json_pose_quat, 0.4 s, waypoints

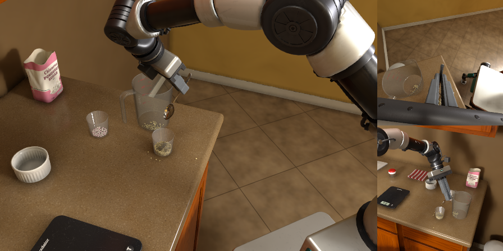R 554 211 193, 18 -55 -82, -95 -31 0, 7. Camera -127 546 728, 66 -35 -66, -43 -90 5
{"arm": {"position": [0.554, 0.211, 0.193], "rotation": [0.179, 0.773, -0.558, 0.244], "gripper": 0.007}}

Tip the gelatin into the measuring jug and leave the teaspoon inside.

{"arm": {"position": [0.545, 0.209, 0.155], "rotation": [0.174, 0.764, -0.581, 0.221], "gripper": 0.000}}
